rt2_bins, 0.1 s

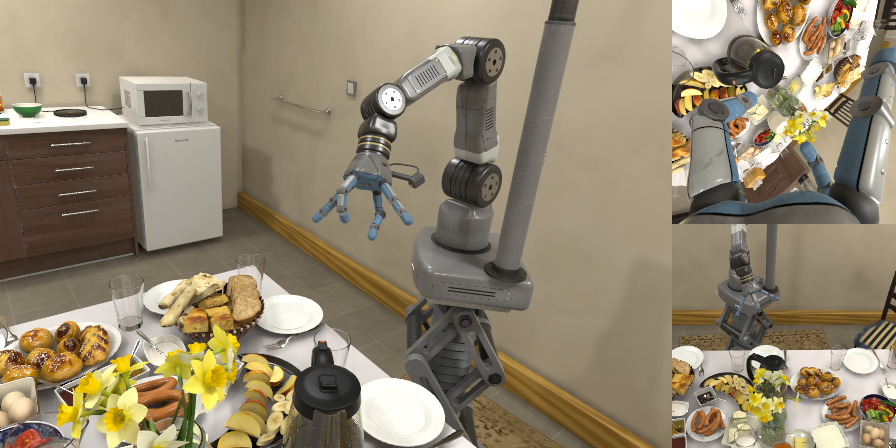R 258 368 441, 8 58 -81, 55 65 52, 68, tips 0 -46 123, 96 0 109, 0 36 117, -96 0 109. Camera 213 1132 749, 10 -92 -37, -99 -13 7

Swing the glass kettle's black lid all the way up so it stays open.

0 130 138 115 116 119 141 147 128 130 126 128 128 128 128 128 128 128 128 128
